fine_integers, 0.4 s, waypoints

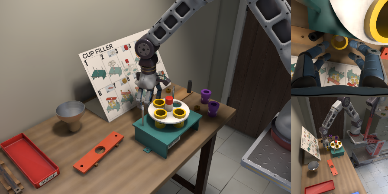R 799 203 70, -4 -1 -100, -23 97 0, 50, tips 19 -33 147, 18 33 146, -18 32 146, -18 -33 146. Base. Camera 236 836 657, 57 -61 -55, -74 -68 -1
79867,20330,7039,3581,-30806,68,4977,1864,-3286,14663,1842,3292,14644,-1842,3241,14630,-1842,-3268,14621,0,0,0

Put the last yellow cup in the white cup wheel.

79846,20352,5949,3574,-30821,65,5104,1865,-3340,14660,1842,3377,14638,-1842,3325,14625,-1842,-3352,14615,-3,-1,0
